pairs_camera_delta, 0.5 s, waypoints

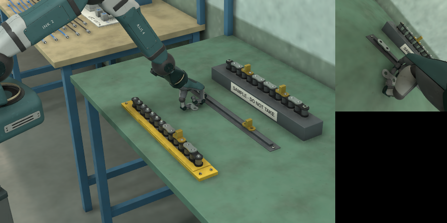R 89 -10 1917, 6 87 48, 86 -29 41, 10, tips 17 28 106, 18 63 108, 6 44 72. Base. Camera 950, -5 -86 -50

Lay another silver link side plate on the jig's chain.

position x=+0 y=-6 z=-4 rotation rx=+0.0 ry=-0.1 rz=+0.0 grip=-10 thumb thumb_x=+0 thumb_y=+3 thumb_z=-1 index index_x=+1 index_y=-5 index_z=-2 middle middle_x=+0 middle_y=+0 middle_z=-6 | base forward=+0 left=+0 turn_left=+0.0
